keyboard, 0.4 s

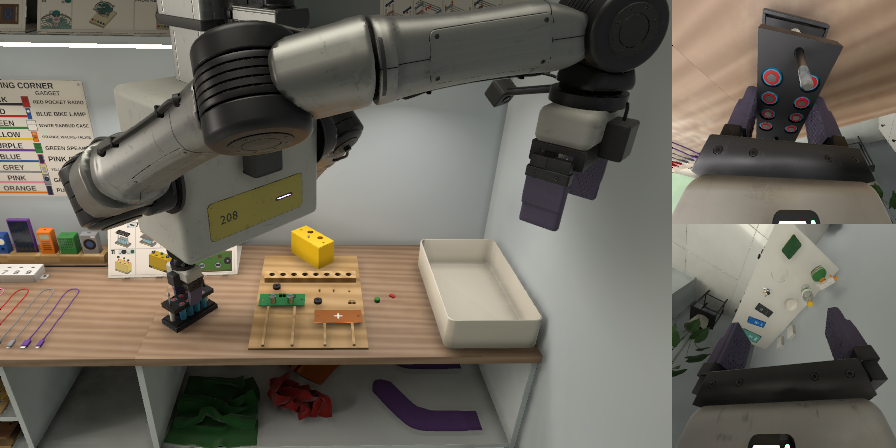R 246 220 482, 0 100 0, 69 0 72, 94. L -415 867 1180, 0 100 0, 80 0 -60, 59. Base. Camera 944, 1 47 88, 100 -2 0

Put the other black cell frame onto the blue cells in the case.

L> f1 z15
